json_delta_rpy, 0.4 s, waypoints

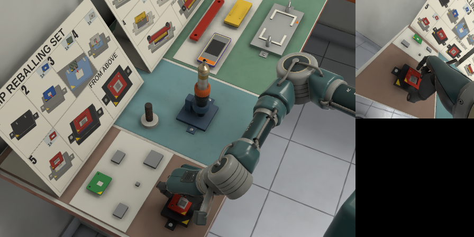R 421 169 806, 0 0 -100, 96 29 1, 34, tips 16 13 110, 15 81 111, 6 44 66, -10 40 58, -22 41 52. Base. Camera 55 549 1900, 41 -41 -82, -71 -70 0

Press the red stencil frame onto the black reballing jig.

{"arm": {"position": {"x": -1.6, "y": -0.1, "z": 18.6}, "rotation": {"roll": -0.1, "pitch": 0.1, "yaw": 0.0}, "grip": 0.37, "thumb": {"thumb_x": -0.3, "thumb_y": -1.9, "thumb_z": 1.4}, "index": {"index_x": -0.2, "index_y": 0.8, "index_z": 1.1}, "middle": {"middle_x": 0.0, "middle_y": -0.3, "middle_z": 7.5}, "ring": {"ring_x": -0.1, "ring_y": -0.3, "ring_z": 4.6}, "little": {"little_x": 1.4, "little_y": -0.7, "little_z": 6.7}}, "base": {"forward": 0.1, "left": 0.1, "turn_left": 0.0}}
